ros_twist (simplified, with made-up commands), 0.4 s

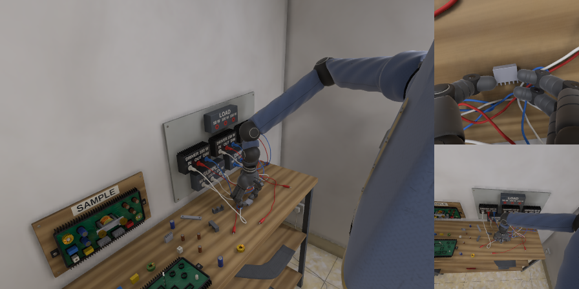R 675 -303 5, 11 -1 -99, 27 96 2, 29, tips 0 -28 158, 15 25 160, -15 22 159. Base. Camera 113 538 750, 60 -70 -40, -77 -63 -6

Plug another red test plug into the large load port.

twist: {linear: {x: 0.000, y: 0.000, z: 0.000}, angular: {x: 0.00, y: 0.00, z: 0.00}}
gripper: {position: 0.012}
thumb: {thumb_x: 0.000, thumb_y: 0.003, thumb_z: 0.000}
index: {index_x: 0.000, index_y: -0.003, index_z: 0.001}
middle: {middle_x: 0.000, middle_y: -0.004, middle_z: 0.000}
cmd_vel: {linear: {x: 0.000, y: 0.000}, angular: {z: 0.000}}
